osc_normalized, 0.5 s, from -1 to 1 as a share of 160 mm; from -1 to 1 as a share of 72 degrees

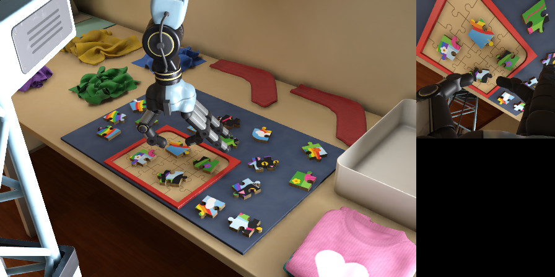R 499 -149 851, 0 -2 -100, 11 -99 2, 45, tips 0 -37 162, 30 120 161, 0 31 159, -30 120 161. Camera -423 -435 1520, 81 18 -56, 19 -98 -4

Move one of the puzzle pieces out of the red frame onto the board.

[0.205, 0.547, -0.231, -0.005, -0.001, -0.413, 0.38, 0.000, 0.000, 0.000, 0.000, 0.002, -0.004, 0.000, 0.000, 0.000, 0.000, 0.002, -0.004]
